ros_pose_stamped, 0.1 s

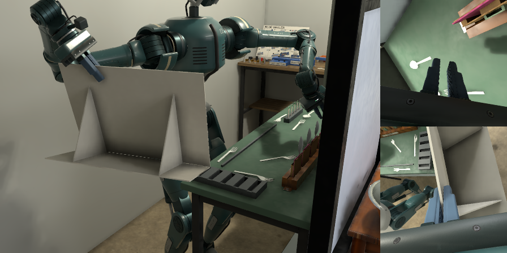R 259 -557 392, 37 46 -81, 47 -84 -26, 3. L 413 377 104, 10 59 -80, -48 -67 -56, 13. Base. Camera 1196 -1065 623, -70 62 -34, 67 74 -1
right_pose: {position: {x: 0.2589, y: -0.5569, z: 0.3922}, orientation: {x: -0.929, y: -0.206, z: -0.240, w: 0.193}}
right_gripper: {position: 0.0029}
left_pose: {position: {x: 0.4128, y: 0.3767, z: 0.1042}, orientation: {x: -0.914, y: 0.253, z: 0.032, w: 0.315}}
left_gripper: {position: 0.0134}
base: {forward: 0.0000, left: 0.0000, turn_left: 0.000}

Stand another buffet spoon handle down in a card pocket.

right_pose: {position: {x: 0.2587, y: -0.5567, z: 0.3932}, orientation: {x: -0.928, y: -0.206, z: -0.243, w: 0.194}}
right_gripper: {position: 0.0000}
left_pose: {position: {x: 0.3905, y: 0.4139, z: 0.0928}, orientation: {x: -0.910, y: 0.314, z: 0.119, w: 0.243}}
base: {forward: 0.0000, left: -0.0001, turn_left: 0.000}
